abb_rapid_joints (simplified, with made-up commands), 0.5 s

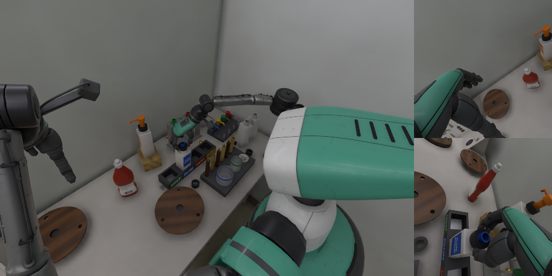R joints 108 42 -95 97 102 -54 -9, 542 -48 182, -1 0 -100, 47 88 0, 34, tips 14 22 124, 24 72 126, 6 71 125, -10 40 66, -21 39 59. L joints 109 58 -41 91 75 -114 23, 482 352 472, 0 -1 -100, -100 0 0, 96, tips 15 12 123, 21 -106 124, 4 -106 125, -13 -107 122, -28 -104 102. Torso joints 207. Base. Camera 97 348 800, 45 -57 -69, -74 -67 7
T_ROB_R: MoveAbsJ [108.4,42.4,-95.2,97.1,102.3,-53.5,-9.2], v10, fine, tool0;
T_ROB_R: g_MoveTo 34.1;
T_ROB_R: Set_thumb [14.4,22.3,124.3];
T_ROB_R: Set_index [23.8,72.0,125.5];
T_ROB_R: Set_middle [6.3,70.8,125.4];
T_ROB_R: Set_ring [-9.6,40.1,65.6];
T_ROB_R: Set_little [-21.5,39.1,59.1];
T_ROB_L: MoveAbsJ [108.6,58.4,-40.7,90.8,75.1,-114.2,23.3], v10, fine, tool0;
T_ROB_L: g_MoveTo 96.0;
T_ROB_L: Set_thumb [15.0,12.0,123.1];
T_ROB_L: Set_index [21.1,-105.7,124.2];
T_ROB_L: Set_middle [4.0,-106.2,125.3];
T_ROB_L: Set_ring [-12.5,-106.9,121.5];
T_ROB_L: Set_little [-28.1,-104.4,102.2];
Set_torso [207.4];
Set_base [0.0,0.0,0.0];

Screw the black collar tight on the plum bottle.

T_ROB_R: MoveAbsJ [115.6,36.9,-101.3,109.1,66.6,-70.0,72.3], v100, fine, tool0;
T_ROB_R: g_MoveTo 17.2;
T_ROB_R: Set_thumb [15.9,37.6,120.8];
T_ROB_R: Set_index [23.2,62.3,123.3];
T_ROB_R: Set_middle [5.5,61.4,122.2];
T_ROB_R: Set_ring [-9.6,40.1,59.8];
T_ROB_R: Set_little [-20.7,39.1,54.5];
T_ROB_L: MoveAbsJ [108.9,58.3,-40.7,90.7,75.1,-114.3,23.2], v10, fine, tool0;
Set_torso [206.4];
Set_base [0.0,0.1,0.0];
